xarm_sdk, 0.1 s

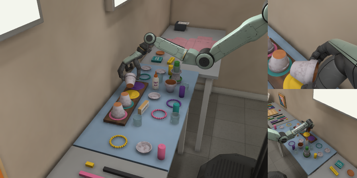R 769 142 950, -12 25 -96, 90 44 0, 70, tips 20 12 149, 31 100 150, 8 103 150, -14 51 67. Base. Camera 151 1353 1699, 38 -77 -52, -90 -44 -1
arm.set_servo_cartesian([769.5, 141.7, 950.0, -180.0, -16.4, 116.0])
arm.set_gripper_position(517)
arm.move_thumb(20.1, 12.3, 148.6)
arm.move_index(30.9, 100.4, 150.2)
arm.move_middle(8.2, 102.6, 149.7)
arm.move_ring(-13.6, 51.4, 67.2)
base.move(0.0, 0.0, 0.0)

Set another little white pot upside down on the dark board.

arm.set_servo_cartesian([770.3, 122.5, 909.4, -179.7, -21.5, 111.9])
arm.set_gripper_position(408)
arm.move_thumb(19.9, 24.8, 147.7)
arm.move_index(30.5, 96.1, 150.1)
arm.move_middle(8.1, 94.4, 148.6)
arm.move_ring(-13.6, 51.4, 67.1)
base.move(0.1, 0.0, 0.0)
